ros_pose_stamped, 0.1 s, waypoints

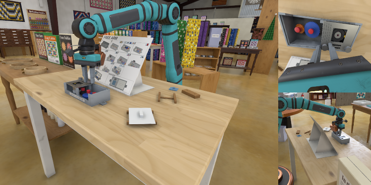R 769 -170 68, 0 0 -100, 26 -97 0, 26. Base. Camera 1200 398 277, -78 -52 -36, -56 82 4
pose: {position: {x: 0.7690, y: -0.1705, z: 0.0684}, orientation: {x: -0.992, y: -0.129, z: 0.000, w: 0.002}}
gripper: {position: 0.0263}
base: {forward: 0.0000, left: 0.0000, turn_left: 0.000}

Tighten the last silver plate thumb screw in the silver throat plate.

pose: {position: {x: 0.7692, y: -0.1703, z: 0.0680}, orientation: {x: -0.848, y: -0.529, z: 0.001, w: 0.003}}
base: {forward: -0.0001, left: 0.0000, turn_left: 0.000}
